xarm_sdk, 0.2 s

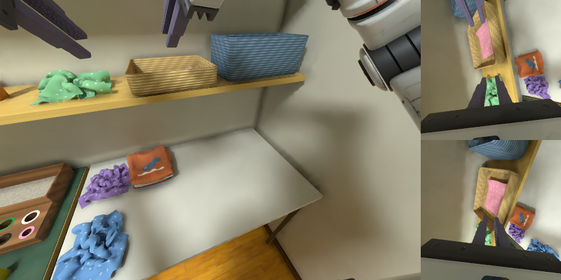R 548 -10 1354, 71 32 -62, -60 -18 -78, 19. L 523 163 1346, 79 -9 -61, -62 -4 -79, 26. Base. Head -12 40. Camera 153 -18 1376, 75 -16 -64, -21 -98 0
right.set_servo_cartesian([548.1, -10.4, 1354.3, -128.7, 3.7, -69.1])
right.set_gripper_position(126)
left.set_servo_cartesian([523.3, 162.6, 1345.8, -127.8, -5.2, -92.8])
left.set_gripper_position(171)
base.move(0.0, 0.0, 0.0)
head.move(-11.9, 40.1)

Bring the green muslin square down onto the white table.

right.set_servo_cartesian([543.6, 17.0, 1351.2, -127.6, 3.6, -66.2])
right.set_gripper_position(159)
left.set_servo_cartesian([517.2, 201.9, 1338.2, -127.2, -4.5, -93.6])
base.move(0.1, 0.0, 0.0)
